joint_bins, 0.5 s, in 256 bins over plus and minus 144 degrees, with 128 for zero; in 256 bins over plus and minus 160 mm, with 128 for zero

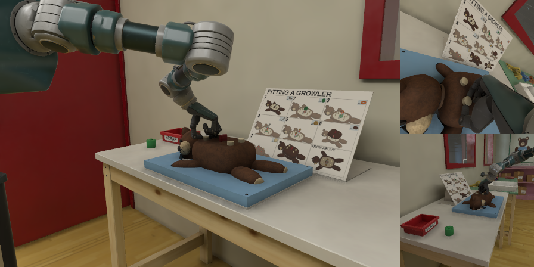R joints 67 66 -89 118 36 -88 109, 479 -304 77, -1 -1 -100, 64 -77 0, 10, tips 17 28 107, 18 64 108, 6 44 74, -10 40 66, -21 39 59. Torso joints 751. Base. Camera -402 -799 308, 84 50 -20, 50 -86 -2

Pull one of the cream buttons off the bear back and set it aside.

128 128 128 128 128 128 128 0 129 141 122 131 116 120 128 128 125 128 128 126 128 128 126 128 128 128 128
